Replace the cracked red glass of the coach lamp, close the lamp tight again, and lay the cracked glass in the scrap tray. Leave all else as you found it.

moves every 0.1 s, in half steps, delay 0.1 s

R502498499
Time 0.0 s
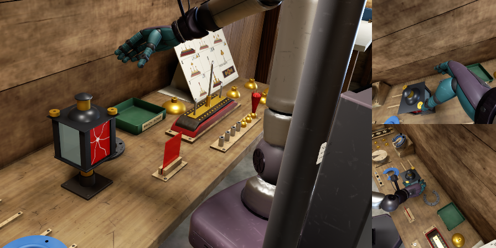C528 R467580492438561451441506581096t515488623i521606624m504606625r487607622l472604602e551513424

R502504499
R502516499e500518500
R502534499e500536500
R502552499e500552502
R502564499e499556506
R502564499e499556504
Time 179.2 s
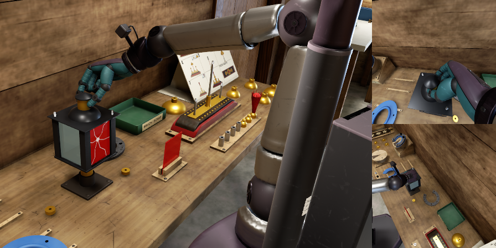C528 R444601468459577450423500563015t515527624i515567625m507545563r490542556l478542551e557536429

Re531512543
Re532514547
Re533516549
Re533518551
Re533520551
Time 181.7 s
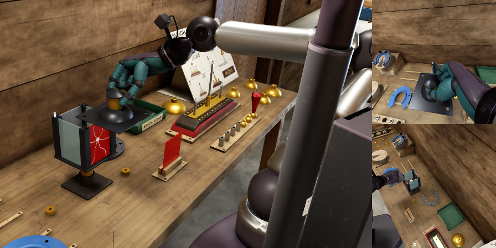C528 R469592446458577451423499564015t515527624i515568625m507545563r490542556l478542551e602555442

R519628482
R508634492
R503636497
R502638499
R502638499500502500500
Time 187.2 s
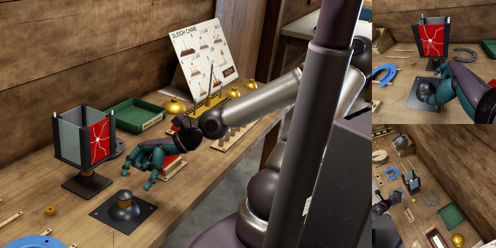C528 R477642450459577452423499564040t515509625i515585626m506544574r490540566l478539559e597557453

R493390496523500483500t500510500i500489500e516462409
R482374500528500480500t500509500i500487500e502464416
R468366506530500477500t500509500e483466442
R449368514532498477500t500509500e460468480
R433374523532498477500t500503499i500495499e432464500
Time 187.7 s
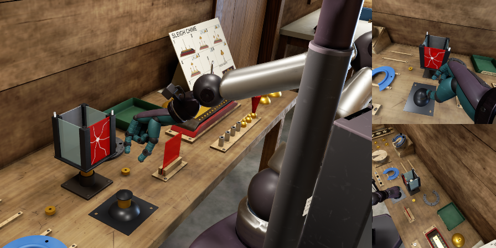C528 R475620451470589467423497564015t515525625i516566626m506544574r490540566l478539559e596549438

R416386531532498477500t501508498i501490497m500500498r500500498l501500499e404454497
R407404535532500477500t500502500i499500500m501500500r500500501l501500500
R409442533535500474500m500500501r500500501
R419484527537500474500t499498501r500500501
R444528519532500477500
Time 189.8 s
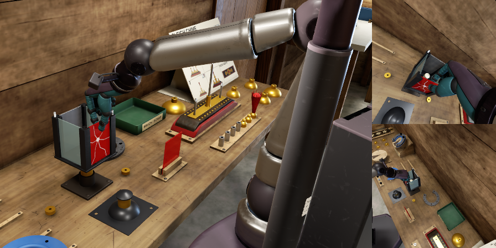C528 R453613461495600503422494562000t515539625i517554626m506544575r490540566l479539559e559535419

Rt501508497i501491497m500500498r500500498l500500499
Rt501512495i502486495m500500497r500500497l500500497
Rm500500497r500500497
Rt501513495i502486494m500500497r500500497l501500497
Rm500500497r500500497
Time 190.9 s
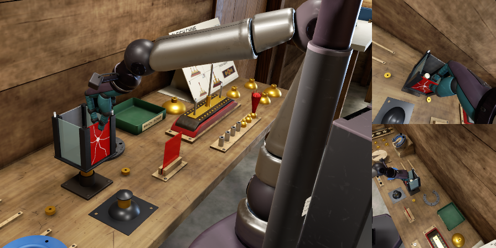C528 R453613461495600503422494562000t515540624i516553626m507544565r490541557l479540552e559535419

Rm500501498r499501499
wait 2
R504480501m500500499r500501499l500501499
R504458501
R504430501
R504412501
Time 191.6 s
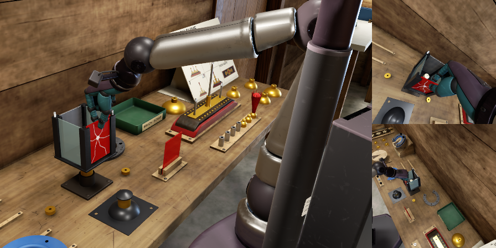C528 R453608461495600503422494562000t515540624i516553626m507545563r490542556l478542551e562535423

R504400499e526506527
R504396499
R504396499
R501394502
R499390514497500497500
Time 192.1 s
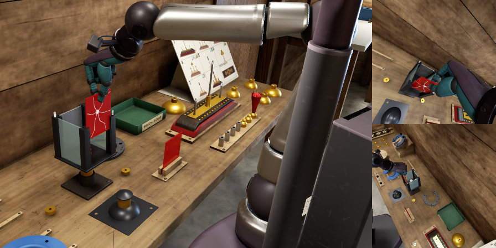C528 R453588461495600503422494562000t515540624i516553625m507545563r490542556l478542551e566536428

R498392526495502495500
R497418538494502492500e447488446
R498444541e452490453
R498470543e469498492
R498482543498500500500e484504533
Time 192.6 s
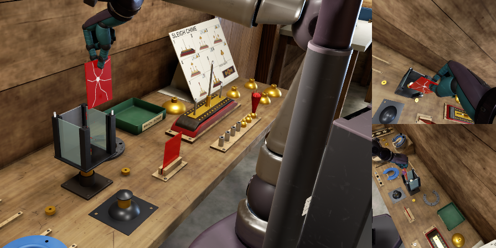C528 R452573467499600500422499563000t515540624i516553625m507545563r490542556l478542551e558535422

R497492547e489508553
R494494548498502500500e488510559
R491498568497502497500
R488502598495502495500
R483510626493502494500
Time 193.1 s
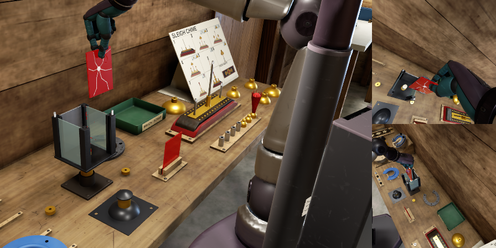C528 R450571479500600498423502563000t515540624i516553625m507545563r490542556l478542551e555538436

R482514642493502494500
R481516644493502494500
R483514644493504494500
R487514645493504494500
R491516644496504493500
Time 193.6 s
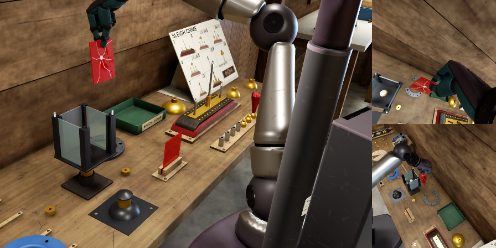C528 R447574505504600493424508564000t515540624i516553625m507545563r490542556l478542551e542549459

R501518645
R510518643502502500500
R523516640508502508500
R532516638513502514500
R543520636518504517500e510546550
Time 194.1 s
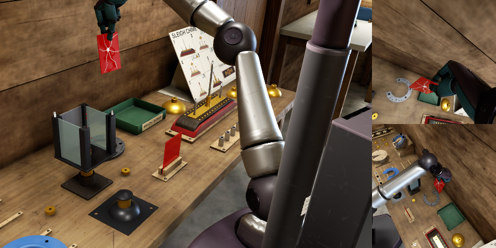C528 R447578534504600492425508565000t515540624i516553625m507545563r490542556l478542551e529562472

R549526634520504519500e529538548
R549542625522504520500e556530547
R548562615521504522500
R541588593523502522500
R533612568523502522500
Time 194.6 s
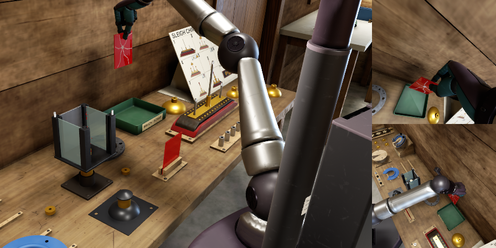C528 R455586561491599506427489567000t515540624i516553625m507545563r490542556l478542551e541568481

R523628539521502522500
R515638516519504521500
R508638502518504519500e568508507
R505632495517502516500e548510506
R504612493513500514500
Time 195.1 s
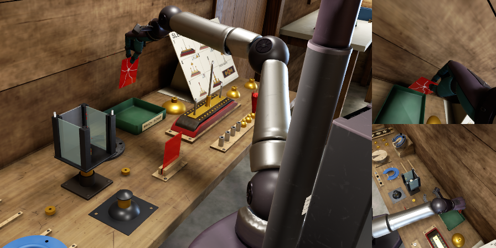C528 R459612569478595520431470566000t515540624i516553625m507545563r490542556l478542551e558569483

R504586493510500511500
R501554494
hold
hold
hold
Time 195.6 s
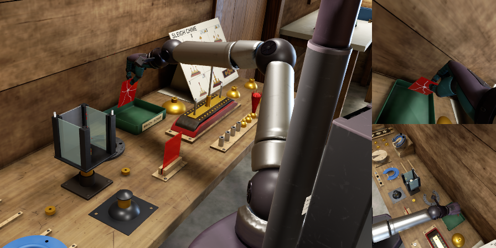C528 R459627568473593525433463564000t515540624i516553625m507545563r490542556l478542551e559570483

hold
hold
hold
hold
R498496500
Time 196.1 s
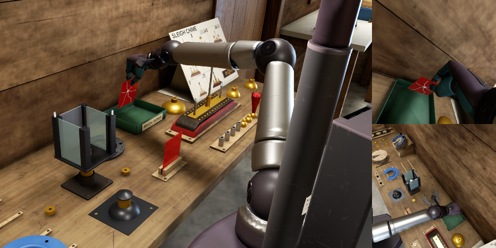C528 R459627568473593525433463564000t515540624i516553625m507545563r490542556l478542551e559570483

hold
hold
hold
hold
R494508509t502511496i502487495r500501500
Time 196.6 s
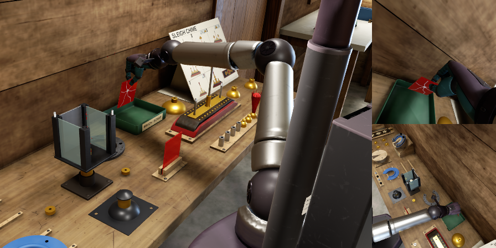C528 R458626568473593525433463564000t515540624i516553625m507545563r490542556l478542551e559570483

R487520519t502510497i502489496
R485538521t502509497
R491552512i502490497
R497554503t502508498i502491497
R503550497
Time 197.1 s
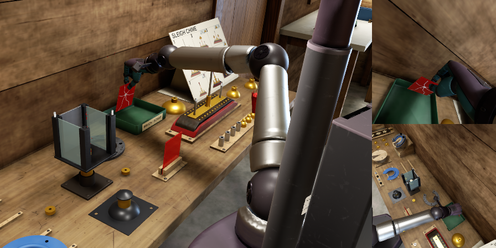C528 R456635572473593525433463564000t515539624i517553626m507545563r490543556l478542550e556575486

R512540486t501508498i501491497l500500501
R524530477502500500500m500500501
R532524469i501492497
R535526465t501508497
R533530467
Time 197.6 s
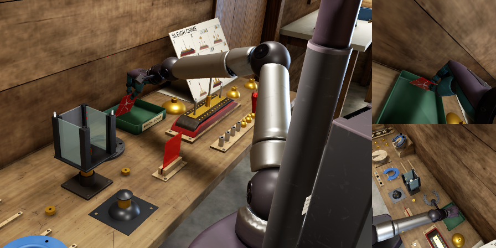C528 R460641568473593526433462564000t515539625i517553626m507545564r490543556l478542551e557571484

R532534469
R529536472
R527538474
R522538477
R517536482
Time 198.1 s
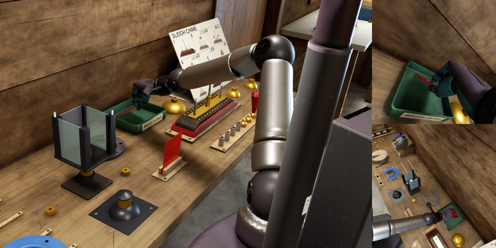C528 R466648562472592526433462564000t515536625i517553626m507545564r490543556l478542551e557567481

R512530486t501511497i500493498r500499501
R509522490
R506512493m500500501
hold
hold
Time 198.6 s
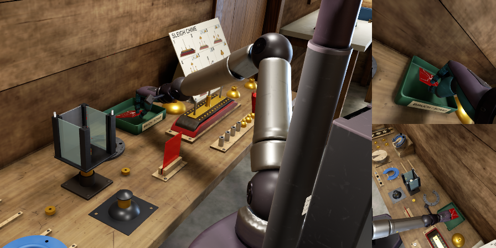C528 R468652561472592526433462564001t515534626i516555626m507545564r490542557l478542551e555566480

hold
R500500498
hold
Rt501507499i501496499
Rt500501500i500499500
Rt500498500i500502500
Rt500496499i499504499
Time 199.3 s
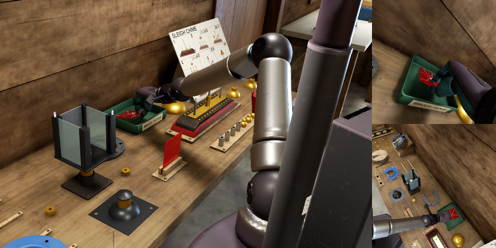C528 R468653560473593526433462564004t515531626i516555627m507545565r490542557l478542551e555566480

Rt500492498i498512499m500499502r500500502l500500501
Ri499512498m500499505
Rt500498499i499507499m500497505r500498506l501497504
Rt500502500i500501500m500498504l501497504
Rt500504500i500498500m500499503r500500504l501499505
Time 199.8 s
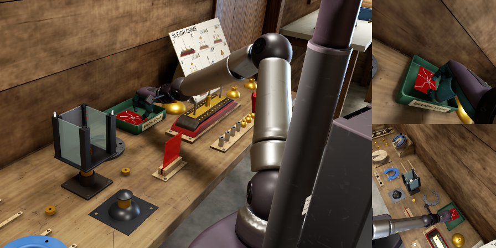C528 R468653560473593526433462564013t515526624i515566625m507542570r490540562l478539555e555566480

Rr500500502l500500503
Rm500501502r500500502l500500503
Ri500499500
Rm499501502r500500501
Rr500500501
R500496500t500499500i500501500
R498478501m500501501
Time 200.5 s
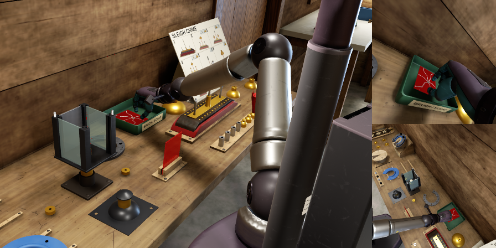C528 R468652561473593526433462564010t515529624i515565625m506543573r490540566l478539559e555566480

R496458501500500498500
R502446482503500486500
R513444456508500475500
R528452420511500464500
R540460395515500456500
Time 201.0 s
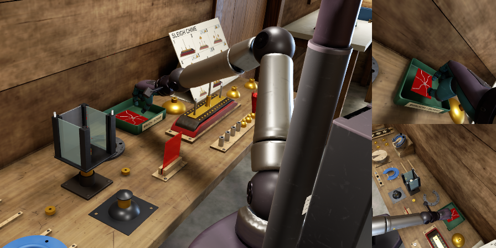C528 R470643553486594530428469562011t515528624i515566625m506544574r490540566l478539559e552557472

R552464379515502454500
R558464374516502452500
R560466375515502454500e442434333
R560468375515502454500e468450346
R557468376515502454500e501462362
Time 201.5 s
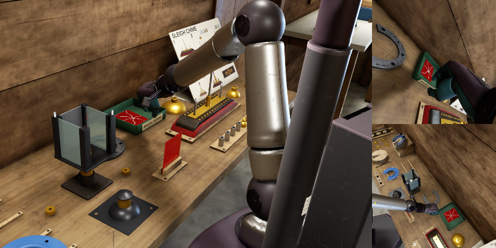C528 R482637529516590540421487560011t515528624i515566625m506544574r490540566l478539559e537540438

R555468378512500458500e533470384
R551470393500500473500
R547472411487500495500
R541474428477500511500
R535474434472500520500
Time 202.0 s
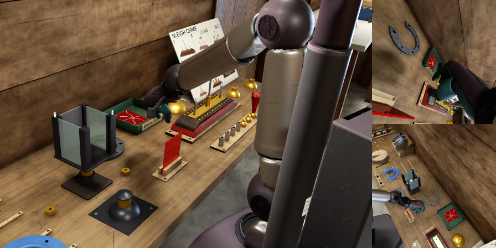C528 R491631511526589539420497560011t515528624i515566625m506544574r490540566l478539559e548535420

R529474439471500524500
R530470435469500527500
R531468432466500529500
R532472430463500532500
R528484437463498534500
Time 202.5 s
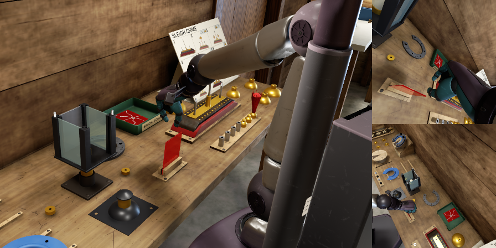C528 R498626495507599516421496562011t515528624i515566625m506544574r490540566l478539559e558535407

R520502453468498529500
R511520474479498519500
R505524489487500511500
hold
hold
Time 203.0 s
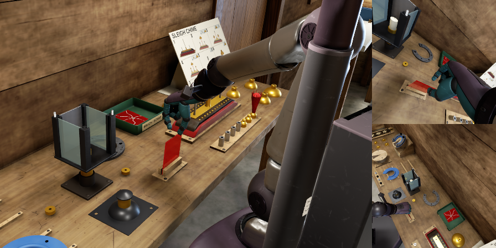C528 R499629490496600503421495562011t515528624i515566625m506544574r490540566l478539559e559535406

hold
R502500500
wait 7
R502500500
hold
R502502500
hold
hold
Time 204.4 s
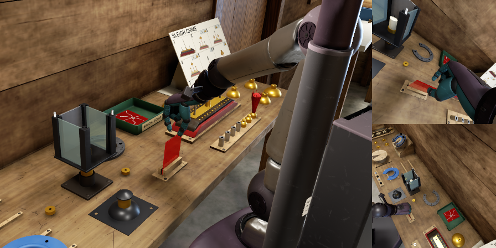C528 R500629490496600503422495562011t515528624i515566625m506544574r490540566l478539559e559535406

hold
R500514498507500504500
R501528496515502508500
R499538494518502511500
R503538495518502511500
R507528496513502507500
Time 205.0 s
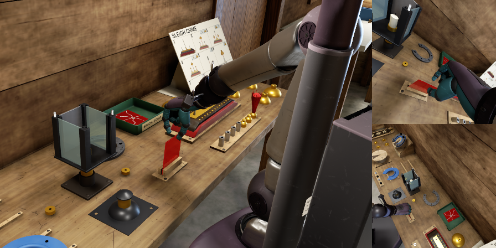C528 R499633490491599510422487562011t515528624i515566625m506544574r490540566l478539559e559535407

hold
R504506499
hold
hold
hold
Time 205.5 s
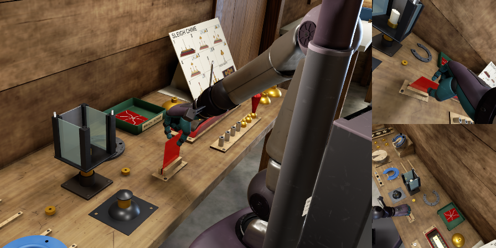C528 R500636490489598514423483562011t515528624i515566625m506544574r490540566l478539559e559535407

Rt500505500i500496500
hold
Rt500505500i500495500
Rt500505500i500495500
Rt500504500i500495500
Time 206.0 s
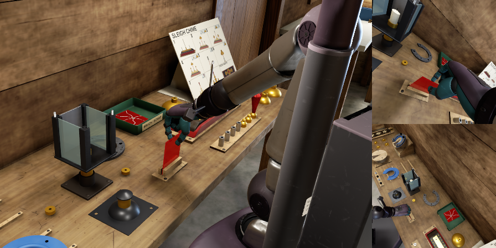C528 R500636490489598514423483561003t515534624i515561625m506544574r490540566l478539559e559535407

Rt500505500i500495500
Rt500505500i500495500
Rt500505500i501495500
Rt500505500i501494500
Rt501504498i501495498
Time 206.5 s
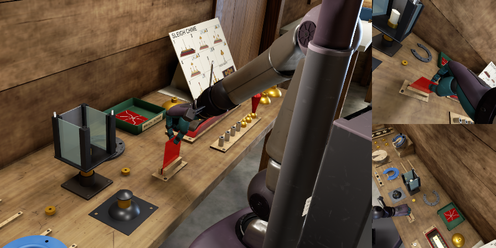C528 R500636490489598514423483561000t515540625i516555626m506544574r490540566l478539559e559535407

Rt501509496i501490496m500500497r500500497l501501498
Rt502513494i502487494
Ri502489495m500500497r500500497l501501497
Ri502489495m500500497r500500497
Rm500500497r500500497l500500498
Rt501512496i502488496m500500497r500500497l500500498
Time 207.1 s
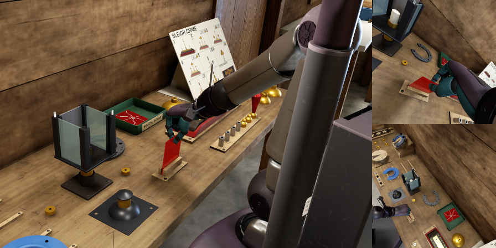C528 R500636490489598514423483561000t515541624i516554625m506544569r490540561l479540555e559535407

hold
Rm500500497r500500497l500501498
hold
Rm500500497r500501498l500501498
hold
Rm500501498r499501499l500501498
R502496500
R502484499m500501498r499501499
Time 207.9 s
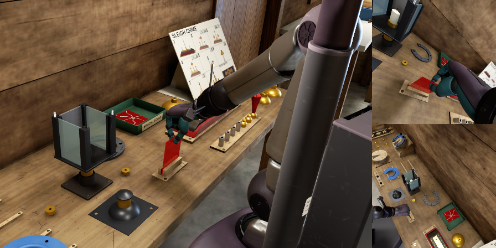C528 R500636490489598514423483561000t515540624i516553625m506545564r490542557l478542551e559535407

R503466497
R504446493
R506432491e522508446
R508430494
R508440494
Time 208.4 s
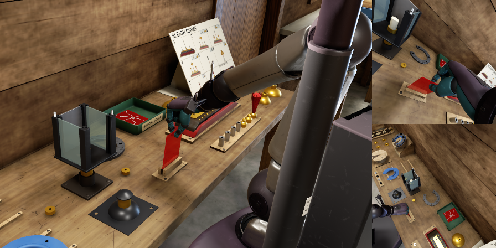C528 R500628489489598514423482561000t515540624i516553625m506545562r490542556l478542551e563536399

R505460495
hold
hold
hold
hold
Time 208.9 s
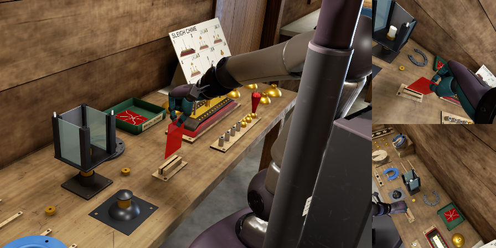C528 R501621488489598514423483562000t515540624i516553625m506545562r490542556l478542551e564537395

hold
Re488500497
hold
Re483500494
R494490499499500498500
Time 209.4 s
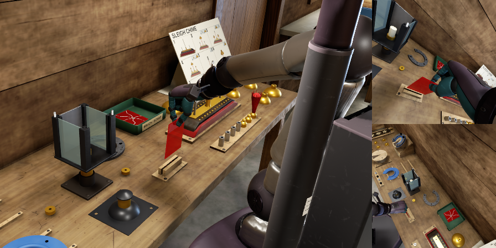C528 R501621488489598514423483561000t515540624i516553625m506545562r490542556l478542551e563536395

R485470494494500492500
R467448484489500487500
R445428472484502480500
R427414463481502475500t503512495r500501499
R416406457478502472500
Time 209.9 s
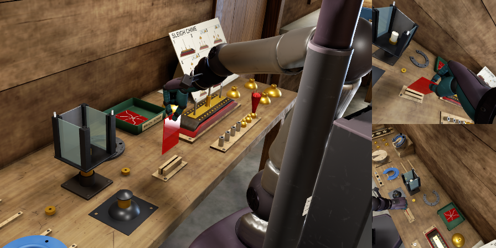C528 R493611484499600507422495562000t515541624i516553625m506545562r490542556l478542551e560537393

R410402455476502471500
R409400453476502471500
R409400453482502479500
R412398449494502492500
R414398448505502505500
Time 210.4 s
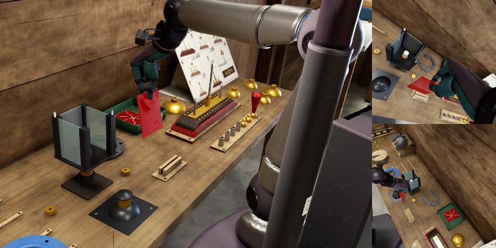C528 R477594475515599494423516562000t515540624i516553625m506545562r490543556l478542551e557535404

R415398444513500515500
R415404444518500521500
R413414442521500524500
R424450448521500524500
R442504459521500524500
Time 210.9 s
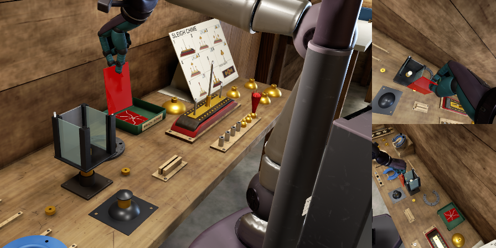C528 R457574463503600505423499563000t515540624i516553625m506545562r490543556l478542551e557535406

R467546473518500521500e510506461
R487560486
R497546495
R500526500
hold
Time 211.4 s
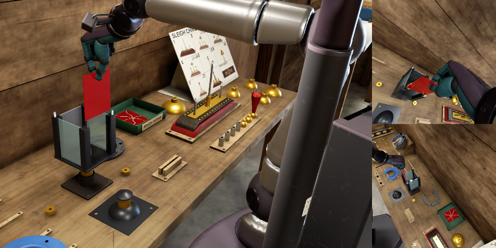C528 R452582460495599513423488563000t515540624i516553625m506545562r490543556l478542551e558535401

hold
R504500501
hold
hold
hold
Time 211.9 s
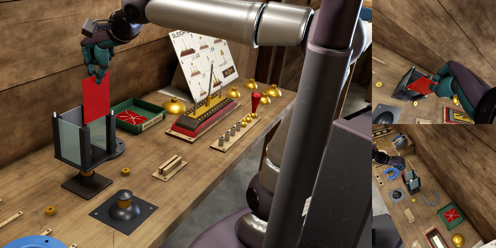C528 R452583460494599513423487563000t515540624i516553625m506545562r490543556l478542551e558535401

hold
R504498501
hold
hold
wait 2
Rt501512496i502488495
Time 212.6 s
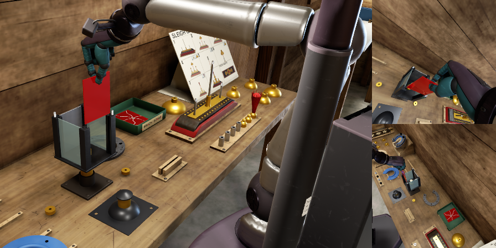C528 R452583460494599513423487563000t515540624i516553625m506545562r490543556l478542551e559535401

hold
hold
R506500499500496502500
R506500499501492502500
R506500499501492502500
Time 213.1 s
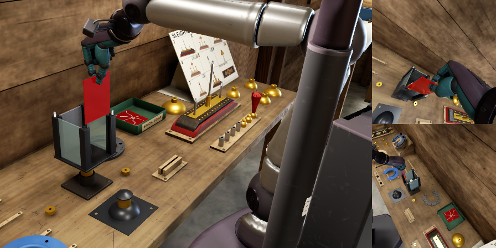C528 R453583460494599513422487562000t515540624i516553625m506545562r490543556l478542551e559535400

R504498499
hold
R504498501500498500500
hold
hold
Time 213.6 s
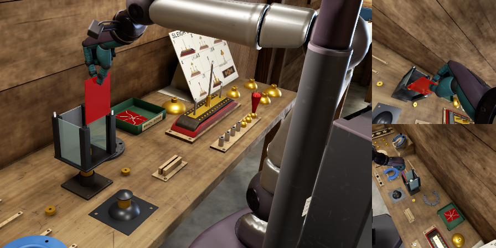C528 R453583460493599513421486559000t515540624i516553625m506545562r490543556l478542551e559536399

hold
hold
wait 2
R502500500500502500500
R500502498500504500500
R500506498
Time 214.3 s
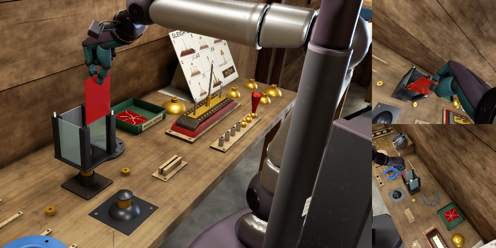C528 R453583460493599513421486560000t515540624i516553625m506545562r490543556l478542551e559536400

R502508499
R504510501
R504510501
R502508500
R502508500
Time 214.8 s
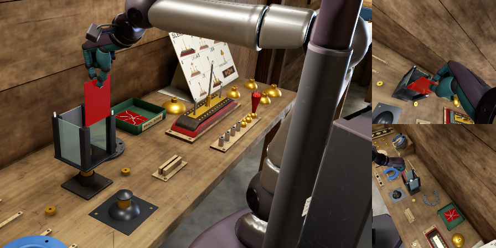C528 R453585460493599513422487561000t515540624i516553625m506545562r490543556l478542551e559536399

hold
hold
hold
hold
hold
R502516500
